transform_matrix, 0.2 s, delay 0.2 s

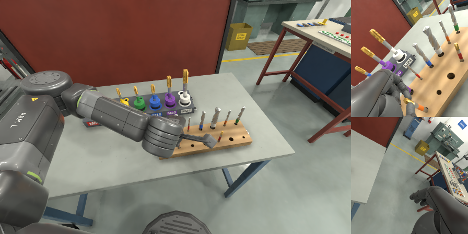R 327 -508 354, 0 0 -100, 100 0 0, 96, tips 15 -12 123, 21 106 124, 4 106 125, -13 107 122, -28 104 102. L 371 58 91, 8 0 -100, -100 0 -8, 0, tips 18 -35 106, 19 -55 108, 6 -45 63, -10 -41 57, -22 -41 51. Base. Head 11 46. Camera 90 12 529, 65 13 -75, 18 -98 -1
right matrix: 0.001 1.000 0.002 0.327 1.000 -0.001 0.002 -0.508 0.002 0.002 -1.000 0.354; gripper: 0.096; thumb: 0.015 -0.012 0.123; index: 0.021 0.106 0.124; middle: 0.004 0.106 0.125; ring: -0.013 0.107 0.122; little: -0.028 0.104 0.102
left matrix: 0.002 -0.997 0.076 0.371 -1.000 -0.002 -0.003 0.058 0.003 -0.076 -0.997 0.091; gripper: 0.000; thumb: 0.018 -0.035 0.106; index: 0.019 -0.055 0.108; middle: 0.006 -0.045 0.063; ring: -0.010 -0.041 0.057; little: -0.022 -0.041 0.051
base: 0.000 0.000 0.000
head: 0.183 0.806

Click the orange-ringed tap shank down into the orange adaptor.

right matrix: 0.001 1.000 0.002 0.327 1.000 -0.001 0.001 -0.509 0.001 0.002 -1.000 0.354
left matrix: 0.038 -0.996 0.077 0.367 -0.999 -0.038 0.001 0.082 0.002 -0.077 -0.997 0.139; thumb: 0.019 -0.043 0.102; index: 0.021 -0.047 0.104; ring: -0.011 -0.043 0.056; little: -0.021 -0.041 0.052
